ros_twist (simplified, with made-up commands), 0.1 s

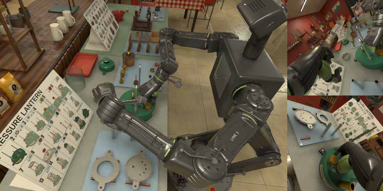R 412 48 91, 2 1 -100, 81 58 2, 22, tips 14 21 124, 15 71 125, 7 45 70, -10 41 62, -21 40 56. L 563 191 246, 14 -34 -93, -37 85 -37, 28, tips 16 -17 107, 16 -76 108, 6 -44 74, -10 -40 66, -21 -39 59. Base. Camera 408 705 808, 3 -71 -71, -99 -9 5

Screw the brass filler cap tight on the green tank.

right_twist: {linear: {x: 0.000, y: 0.000, z: 0.000}, angular: {x: 0.00, y: 0.00, z: 0.00}}
right_gripper: {position: 0.024}
right_thumb: {thumb_x: -0.061, thumb_y: 0.011, thumb_z: 0.000}
right_index: {index_x: 0.059, index_y: -0.015, index_z: 0.000}
right_middle: {middle_x: 0.000, middle_y: 0.000, middle_z: 0.000}
right_ring: {ring_x: 0.000, ring_y: 0.000, ring_z: 0.000}
right_little: {little_x: 0.000, little_y: 0.000, little_z: 0.000}
left_twist: {linear: {x: 0.000, y: 0.000, z: 0.000}, angular: {x: 0.00, y: 0.00, z: 0.00}}
left_gripper: {position: 0.028}
left_thumb: {thumb_x: 0.000, thumb_y: 0.000, thumb_z: 0.000}
left_index: {index_x: 0.000, index_y: 0.000, index_z: 0.000}
left_middle: {middle_x: 0.000, middle_y: 0.000, middle_z: 0.000}
left_ring: {ring_x: 0.000, ring_y: 0.000, ring_z: 0.000}
left_little: {little_x: 0.000, little_y: 0.000, little_z: 0.000}
cmd_vel: {linear: {x: 0.000, y: 0.000}, angular: {z: 0.00}}
